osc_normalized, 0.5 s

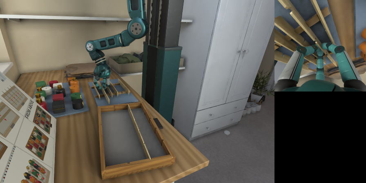R 197 -113 797, 0 -24 -97, 48 -85 21, 0, tips 0 -7 151, 10 6 152, -6 3 151. Base. Camera 382 768 1179, -39 -82 -42, -91 42 3

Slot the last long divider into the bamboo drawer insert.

[0.089, 0.197, 0.238, 0.000, 0.000, 0.000, 0.91, 0.000, 0.000, 0.000, 0.000, 0.000, 0.000, -0.005, 0.002, 0.007, 0.000, 0.000, 0.000]
